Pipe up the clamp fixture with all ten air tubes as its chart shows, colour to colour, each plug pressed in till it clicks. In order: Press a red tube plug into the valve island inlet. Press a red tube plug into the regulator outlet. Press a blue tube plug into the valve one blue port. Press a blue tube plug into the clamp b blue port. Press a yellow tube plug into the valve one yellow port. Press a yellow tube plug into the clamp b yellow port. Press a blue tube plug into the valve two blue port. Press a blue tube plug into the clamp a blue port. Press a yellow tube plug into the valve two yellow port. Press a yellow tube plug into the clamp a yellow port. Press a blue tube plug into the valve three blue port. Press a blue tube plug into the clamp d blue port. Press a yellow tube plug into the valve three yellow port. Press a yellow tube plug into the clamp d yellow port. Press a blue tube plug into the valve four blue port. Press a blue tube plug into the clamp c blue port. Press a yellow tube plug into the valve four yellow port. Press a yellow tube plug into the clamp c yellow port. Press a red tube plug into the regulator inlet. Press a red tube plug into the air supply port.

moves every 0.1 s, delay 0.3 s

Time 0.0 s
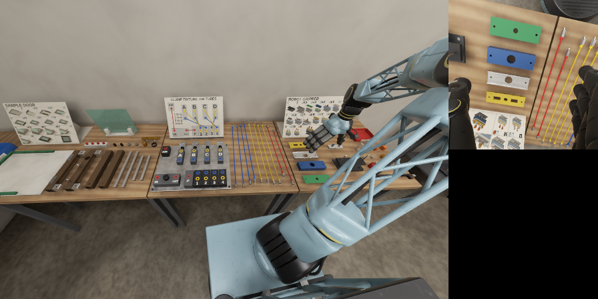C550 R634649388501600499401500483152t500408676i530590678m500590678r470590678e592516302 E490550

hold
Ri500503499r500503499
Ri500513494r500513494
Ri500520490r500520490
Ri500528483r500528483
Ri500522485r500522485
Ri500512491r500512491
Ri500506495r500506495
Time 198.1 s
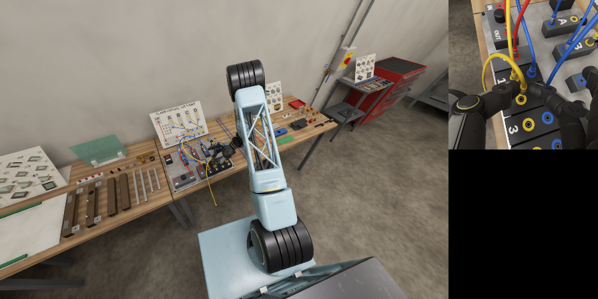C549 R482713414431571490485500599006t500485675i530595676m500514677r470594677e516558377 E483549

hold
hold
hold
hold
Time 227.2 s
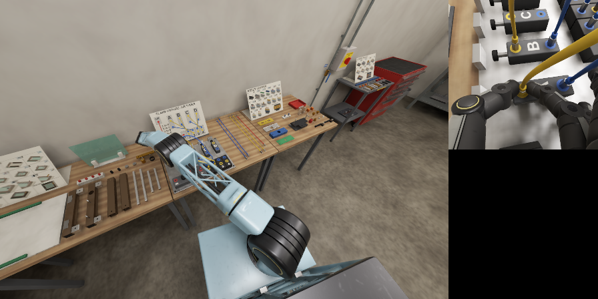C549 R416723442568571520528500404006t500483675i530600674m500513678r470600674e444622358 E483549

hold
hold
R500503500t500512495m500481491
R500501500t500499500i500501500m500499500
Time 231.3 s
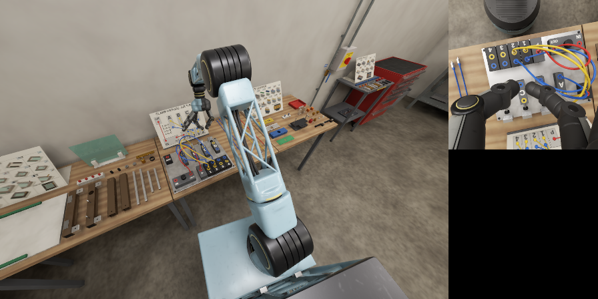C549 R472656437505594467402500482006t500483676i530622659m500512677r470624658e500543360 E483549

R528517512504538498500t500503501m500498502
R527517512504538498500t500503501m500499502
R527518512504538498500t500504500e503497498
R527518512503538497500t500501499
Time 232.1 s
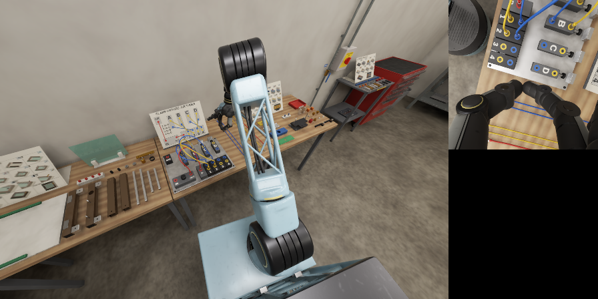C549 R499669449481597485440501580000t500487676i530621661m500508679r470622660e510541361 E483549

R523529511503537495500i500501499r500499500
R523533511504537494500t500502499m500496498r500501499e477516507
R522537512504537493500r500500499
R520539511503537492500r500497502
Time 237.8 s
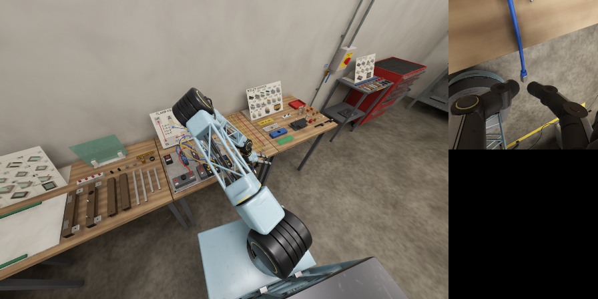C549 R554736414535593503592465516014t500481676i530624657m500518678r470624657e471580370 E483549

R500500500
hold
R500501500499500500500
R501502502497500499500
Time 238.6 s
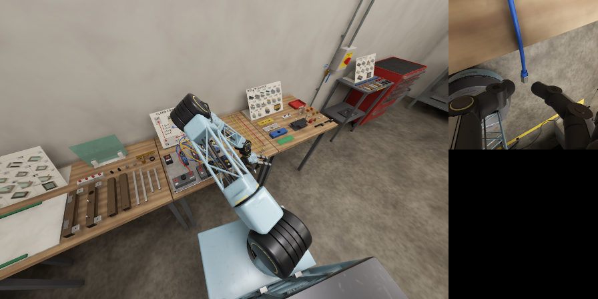C549 R554738414537593501592463516024t500475676i530625657m500522678r470624657e467585370 E483549

R504511505491499497500
R505511501
R506510498
R505508498
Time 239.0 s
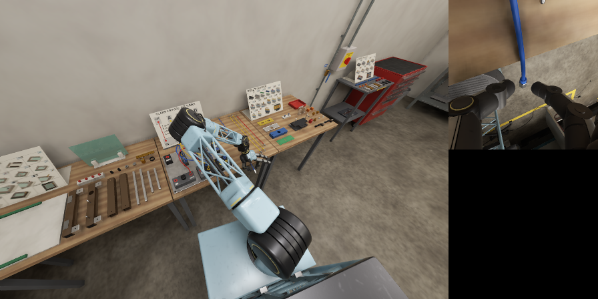C549 R555741417541590485590463524024t500475676i530625657m500522678r470624657e461600370 E483549

R502506499
R501503500
hold
hold
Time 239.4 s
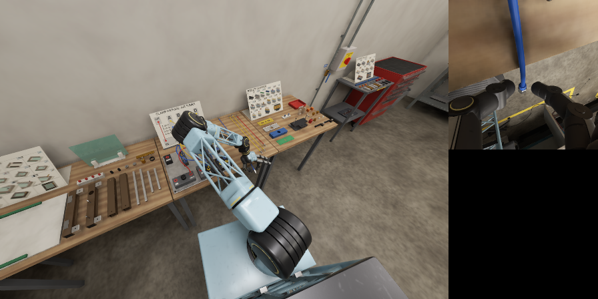C549 R557745416542589483589463526024t500475676i530625657m500522678r470624657e463605373 E483549

hold
Rt500504500m500497500
Rt500505500m500495500
Rt500505500
Rt500505500m500495500
Rt500505500m500495500
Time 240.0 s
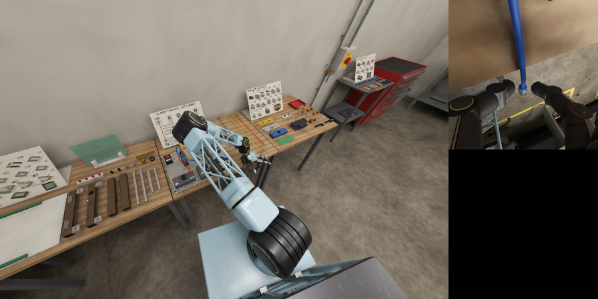C549 R557746416542589484589463526023t500476676i530625657m500522678r470624657e463606373 E483549

Rt500505500m500495500
Rt500501500m500499500
Rt500508496i500497503m500486493r500498502
Rt500517492i500493506m500473486r500494505
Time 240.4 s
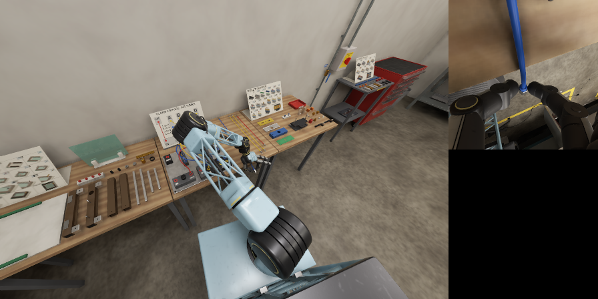C549 R557746416542589484589463526012t500482676i530625657m500516678r470624657e463606373 E483549

Rt500523488m500464480r500493506
Ri500492506m500466481r500492506
Ri500492506m500466481r500492506
Ri500492506r500492506
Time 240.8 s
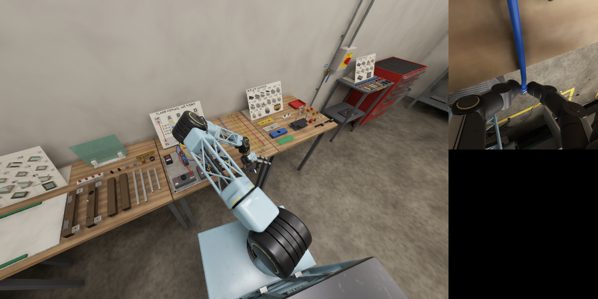C549 R557746416542589484589463526008t500483676i530624658m500515678r470624658e463606373 E483549

Ri500492505r500492505
Ri500492505m500465481r500492505
R500497499t500521490i500492505r500492505e498498498
R501492498501498502500i500492505r500492505e503487499
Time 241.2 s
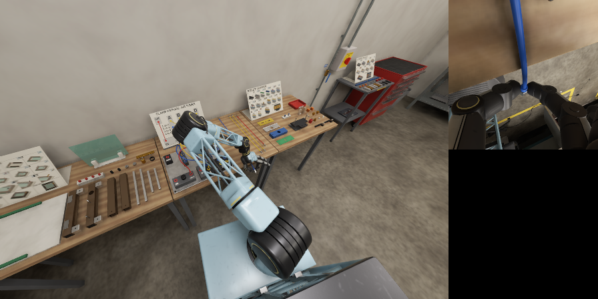C549 R557746416542589484589463526006t500485675i530612667m500514677r470613667e463606373 E483549

R502483497502496505500e509474500
R504473496502493508500e519456501
R505465494503491510500e528443500
R505458493503490513500e531438496
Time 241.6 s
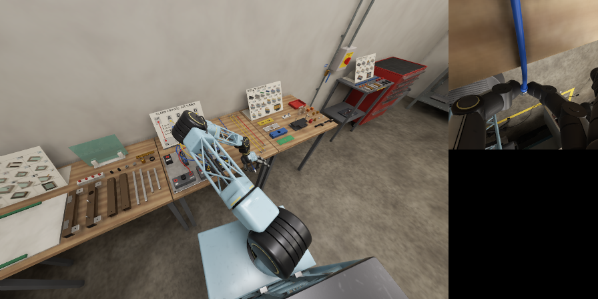C549 R557745416542589484589463526006t500485675i530604672m500514677r470605672e463604372 E483549

R506455492503490514500e532441493
R506456493503490513500e536442491
R506458494502490512500e540443489
R505459494502490511500e542446487
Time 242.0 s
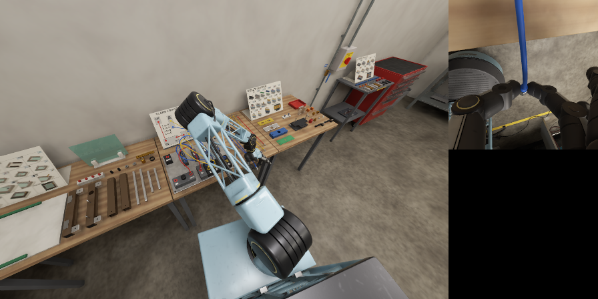C549 R558733414532594491590473535006t500485675i530600675m500514677r470600675e473582372 E483549

R505457494502489511500e541448482
R504452495502487511500e540450477
R505449495502485510500e538452472
R505446495503483509500e535454467
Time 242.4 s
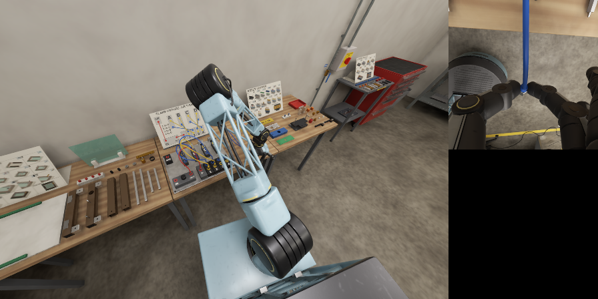C549 R560713411513599500586489549006t500485675i530600675m500514677r470600675e489558367 E483549

R504445496504482509500e533457464
R503441497504480508500e532459460
R503437497504478508500e531462457
R504434497504476509500e531466457
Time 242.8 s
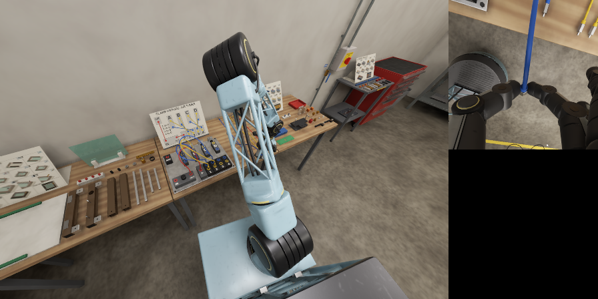C549 R562692409498600506574498567006t500485675i530600675m500514677r470600675e505536355 E483549

R504432498504475509500e531471459
R503434498504475510500e528477465
R501441497502474511500
R498452495501474512500
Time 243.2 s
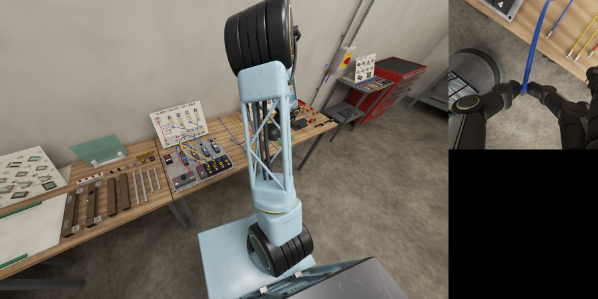C549 R563666407484598510550500587006t500485675i530600675m500514677r470600675e518520336 E483549

R495466493500474513500
R490481490499473514500
R485497488498473515500
R481512487496473515500
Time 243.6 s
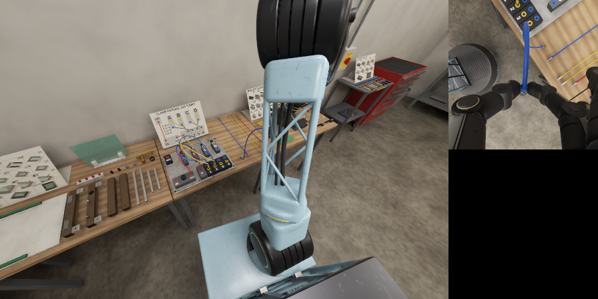C549 R563643406469595507519499598006t500485675i530600675m500514677r470600675e529512324 E483549

R478524486495474515500e502522542
R475532486494476514500e499526545
R473538488494479512500e497528544
R473542491494484510500e496528542
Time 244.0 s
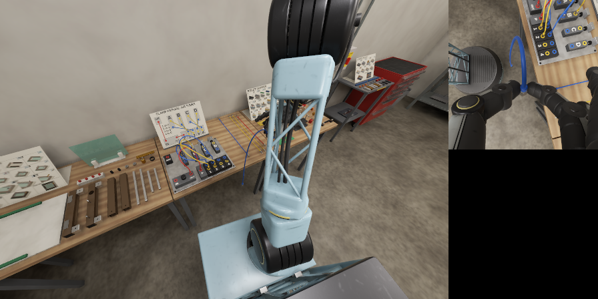C549 R557638400450586488475500597006t500485675i530600675m500514677r470600675e533515331 E483549

R473547494495489507500e494529539
R473553498497494504500e492530536
R472557501498498502500e491531534
R471558504499502501500e491531532
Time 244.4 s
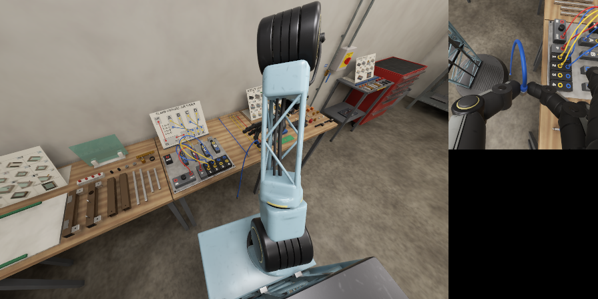C549 R546652394443574465447500585006t500485675i530600675m500514677r470600675e532526348 E483549

R471556508500506500500e491529529
R471551512501509500500e492527525
R471543517502513500500e494523520
R472535522502516500500e495519514
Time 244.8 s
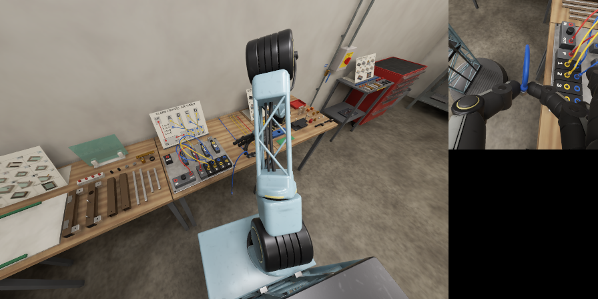C549 R534675395442570459443501582006t500485675i530600675m500514677r470600675e529539363 E483549

R471526528502520500500e496513509
R471518533502523500500e496507505
R471513535502525500500e496503502
R471511535502524500500e494501500
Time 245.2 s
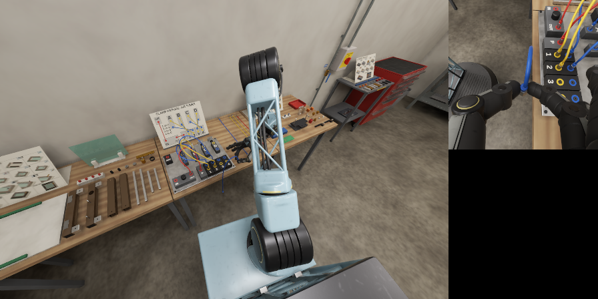C549 R521695402436570469457500590006t500485675i530600675m500514677r470600675e526550373 E483549

R471511532502522500500e492502500
R471511528502519500500
R472513522502515500500
R474514516501510500500
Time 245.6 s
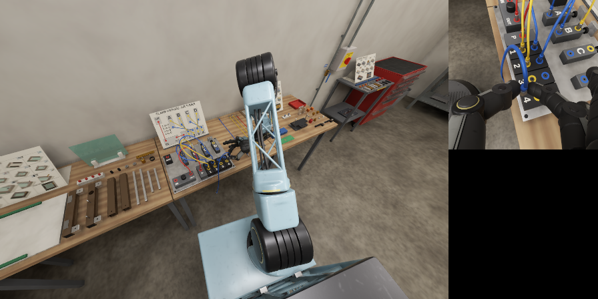C549 R510701415430570489484499599006t500485675i530600675m500514677r470600675e523553375 E483549

R477514510501506500500
R480512506
R483510503501502500500
R487508502
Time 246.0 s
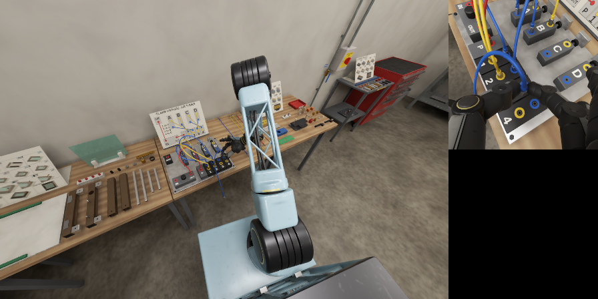C549 R497708426429570507508498600006t500485675i530600675m500514677r470600675e519556376 E483549

R492505502
R496502501
hold
R499500500
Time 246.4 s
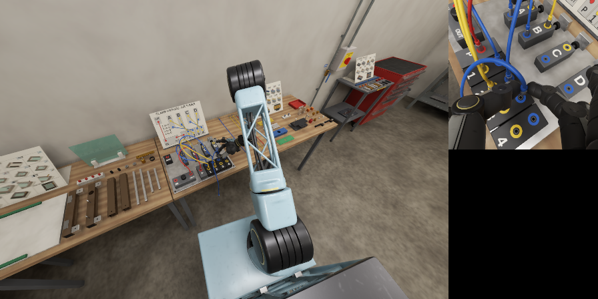C549 R490713428430570510511497599006t500485675i530600675m500514677r470600675e516559378 E483549

hold
hold
hold
hold
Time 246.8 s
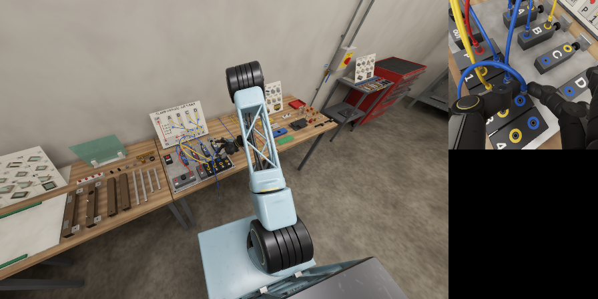C549 R488713429430570510511497599006t500485675i530600675m500514677r470600675e516560378 E483549

hold
hold
hold
hold
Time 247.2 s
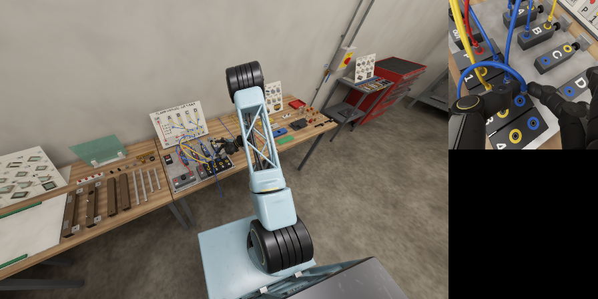C549 R488713429430570510511497599006t500485675i530600675m500514677r470600675e516560378 E483549

hold
hold
hold
hold
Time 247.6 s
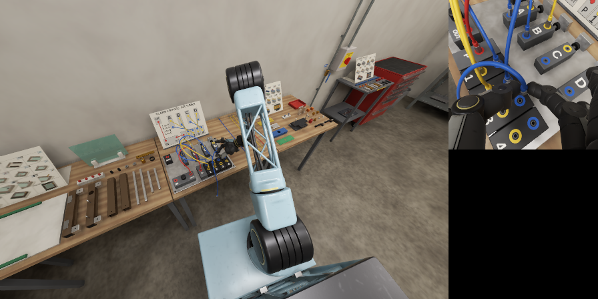C549 R488713429430570510511497599006t500485675i530600675m500514677r470600675e516560378 E483549

hold
hold
hold
hold
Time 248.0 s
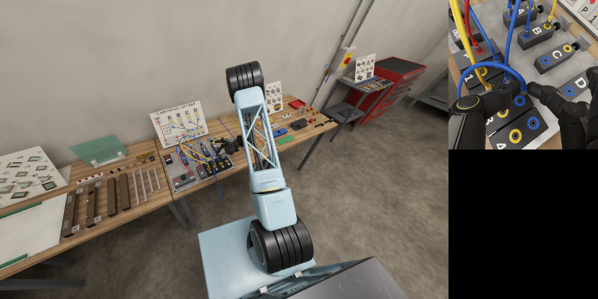C549 R488713429430570510511497599006t500485675i530600675m500514677r470600675e516560378 E483549

hold
hold
hold
hold
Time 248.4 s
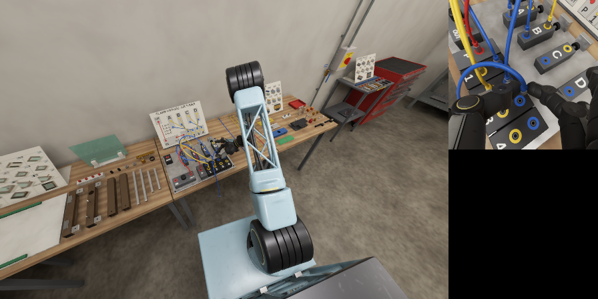C549 R488713429430570510511497599006t500485675i530600675m500514677r470600675e516560378 E483549

hold
hold
hold
hold
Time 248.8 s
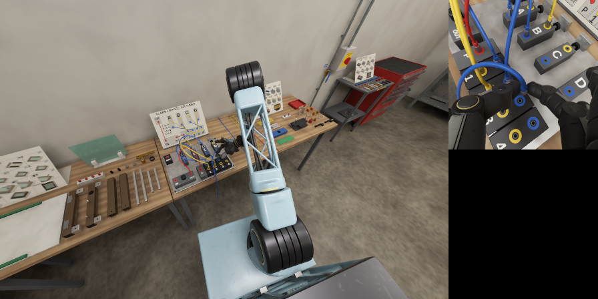C549 R488713429430570510511497599006t500485675i530600675m500514677r470600675e516560378 E483549

hold
hold
hold
hold
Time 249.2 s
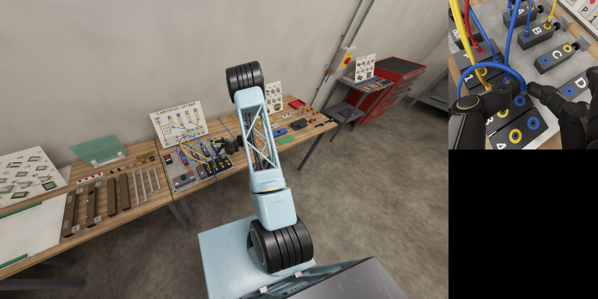C549 R488713429430570510511497599006t500485675i530600675m500514677r470600675e516560378 E483549

hold
hold
R502503500e497503501
R503507499
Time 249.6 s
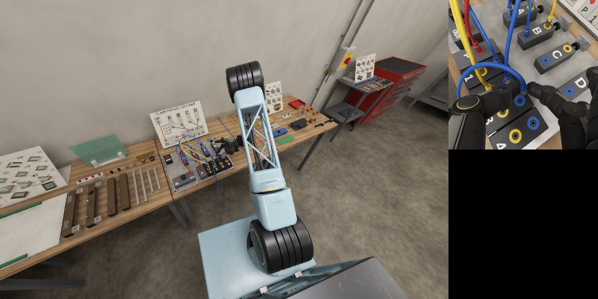C549 R488713429430570510511497599006t500485675i530600675m500514677r470600675e516560378 E483549

R504512498
R505515498
R504515498
R502513499
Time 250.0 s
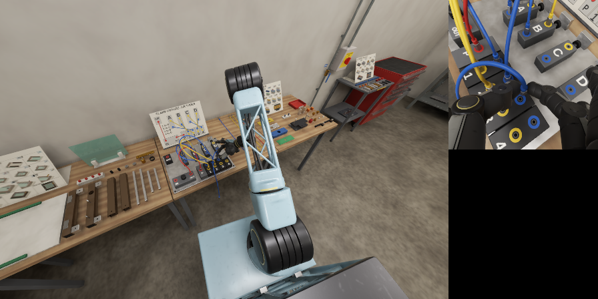C549 R489715428430570510511497599006t500485675i530600675m500514677r470600675e515561379 E483549

R501511499
R500509500
R500509500i500499500m500464480
R500509500
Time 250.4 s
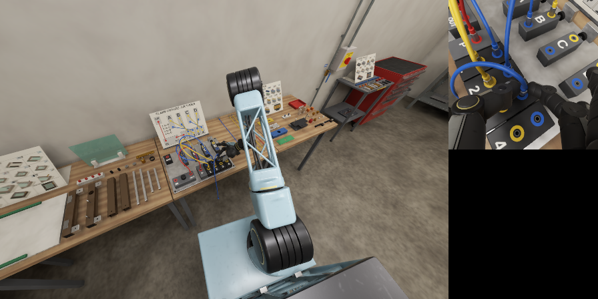C549 R490721428430570510511497599006t500485675i530600675m500514677r470600675e516566382 E483549

R500509500
R500508500t500520491i500497501
hold
R500505500
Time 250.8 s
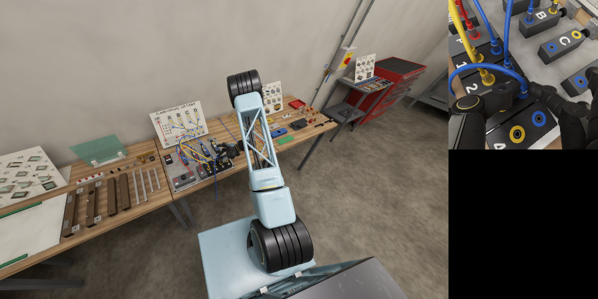C549 R490724428429570510511497599006t500485674i530598675m500514677r470600675e517568384 E483549

hold
hold
hold
hold
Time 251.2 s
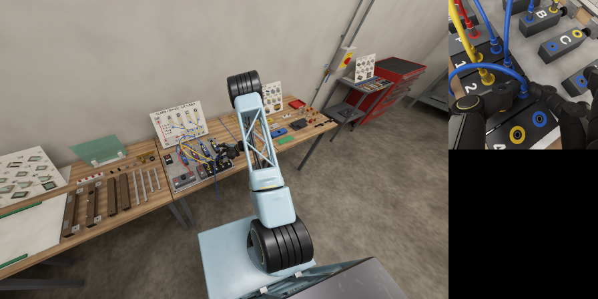C549 R490724428429570511511497599006t500485675i530596676m500514677r470600675e517569384 E483549

hold
hold
hold
hold
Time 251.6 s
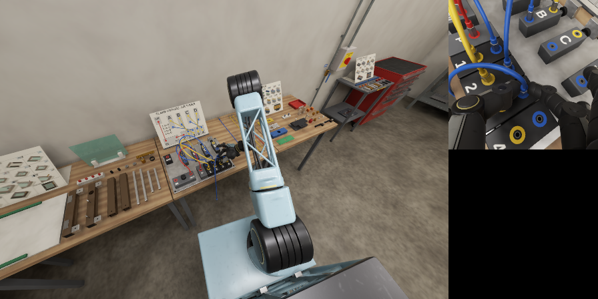C549 R490724428429570511511497599006t500485675i530596676m500514677r470600675e517569384 E483549

hold
hold
hold
hold
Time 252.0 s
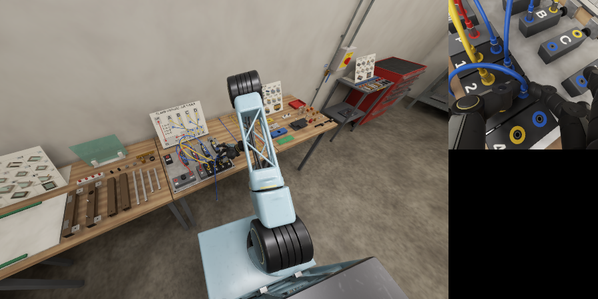C549 R490724428429570511511497599006t500485675i530596676m500514677r470600675e517569384 E483549

hold
hold
hold
hold
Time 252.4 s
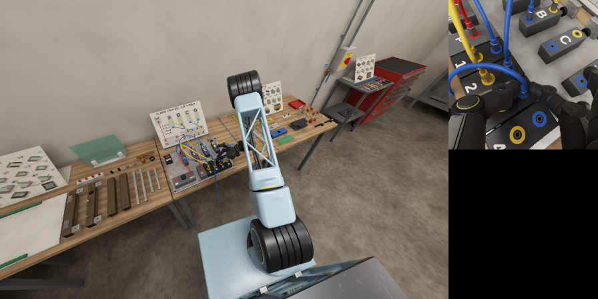C549 R490724428429570511511497599006t500485675i530596676m500514677r470600675e517569384 E483549

hold
R500503500t500517492i500499500m500469483
R500501500t500507497m500486494
R500500500t500499500i500501500m500499500
Ri500501500m500501500
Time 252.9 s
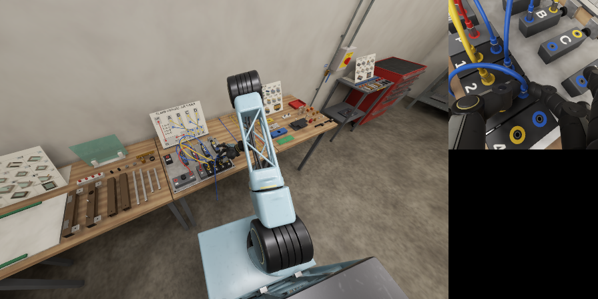C549 R490724428429570511511497599006t500485675i530596676m500514677r470600675e517569384 E483549

hold
Rt500499500
Rt500498500m500501500
Rt500496500m500503500
Rt500496499m500504499
Rt500498500i500503498r500503498
Rt500498500i500516491m500502500r500514491
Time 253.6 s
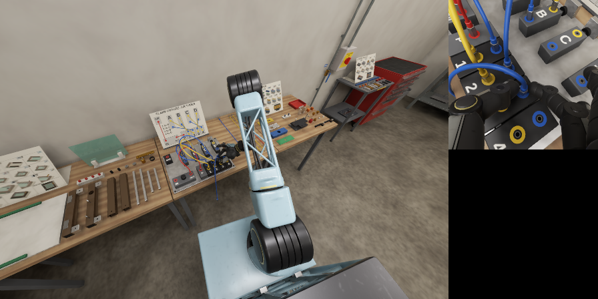C549 R490724428430570510511497599012t500482675i530596676m500517678r470600675e517569384 E483549

R502498500t500498501i500519489r500515491
R506495500t500498501i500519488m500501501r500516489
R513488498t500498501i500514489r500512490e503491496
R520480496i500510492r500509492
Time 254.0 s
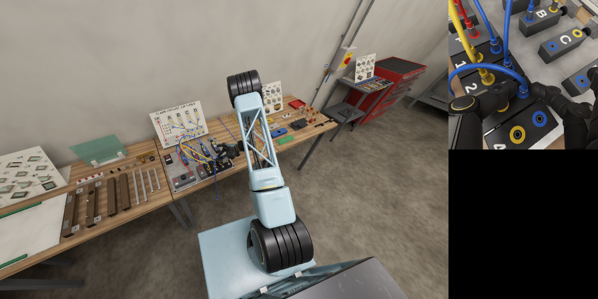C549 R490724428430570510511497599019t500479675i530605671m500520677r470607670e517569384 E483549

R529470493500497501500r500507494
R537463489500494501500
R543457482499488502500i500501499e520475487
R545454475498483503500t500499500m500501500e521478487
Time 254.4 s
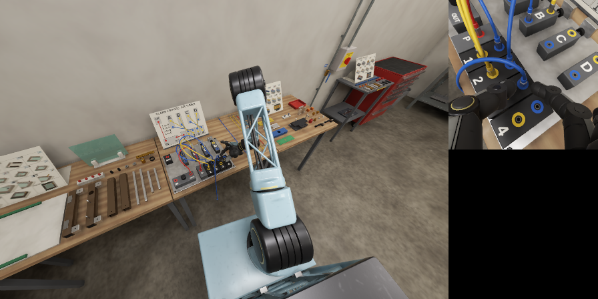C549 R497718426430570510511497599021t500477676i530622659m500521678r470622659e519565382 E483549

R545453469498477504500e521482489
R545453464497472505500e519485490
R538457463496468505500e513489493
R527463464495467504500e505494495
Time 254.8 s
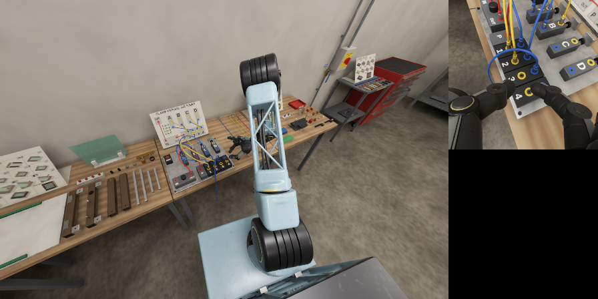C549 R515700418427568497493497600022t500476676i530624657m500522678r470625657e527554376 E483549

R510472466496465503500e492497497
R496480468496462503500e480501499
R481488470496460502500
R472495472496459501500
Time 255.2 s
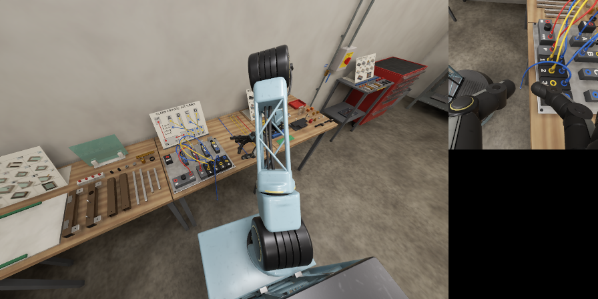C549 R529682401432563463452499588023t500476676i530624657m500522678r470625657e532547371 E483549

R467497471496459501500
R465497470496459501500e452502490
R465496470496459501500e449499485
R465496469497459500500e449497480
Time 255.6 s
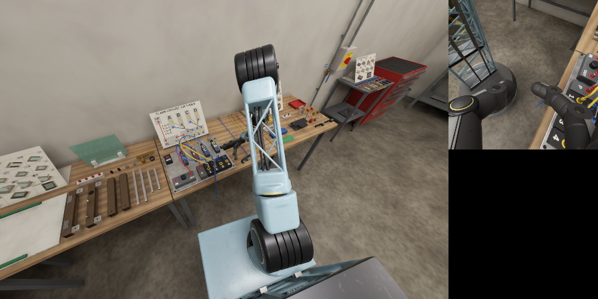C549 R521678388461560430412499548023t500476676i530624657m500522678r470625657e522547370 E483549

R465497468497459499500
R466499468497459499500
R467505470498459499500
R469512473499459499500
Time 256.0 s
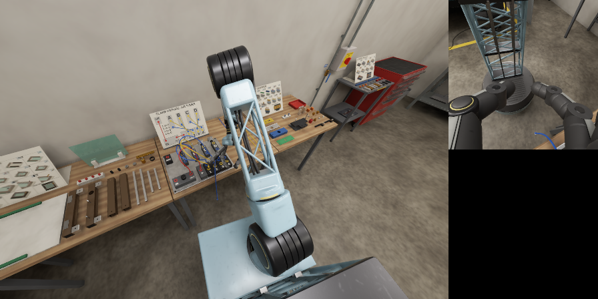C549 R509676375506556418400500493023t500476676i530624657m500522678r470625657e503546363 E483549

R472522477500459500500e451505470
R475530480501460501500e452509469
R477535482502460502500e454511469
R479537484502460503500e457511468
